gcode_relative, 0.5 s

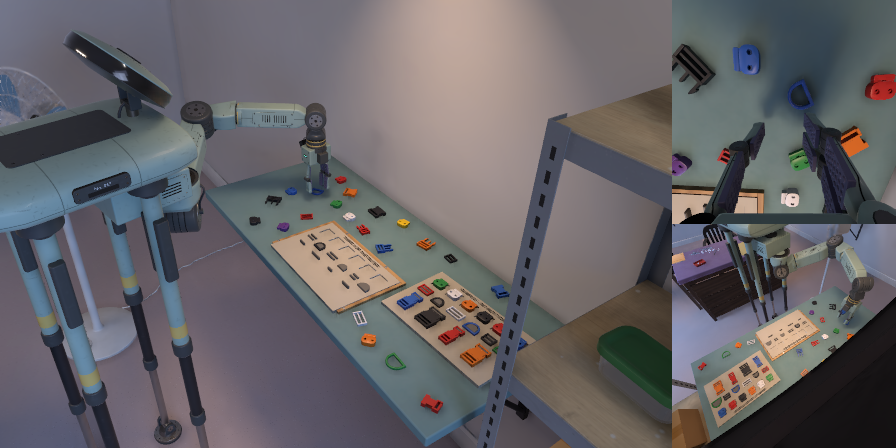R 755 45 56, 0 0 -100, 99 -11 0, 49. Base. Camera -369 -1257 1042, 57 61 -55, 73 -68 0

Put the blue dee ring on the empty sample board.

G91 G1 X23.3 Y30.2 Z-11.7 A0.0 B-0.2 C24.3 S48.8
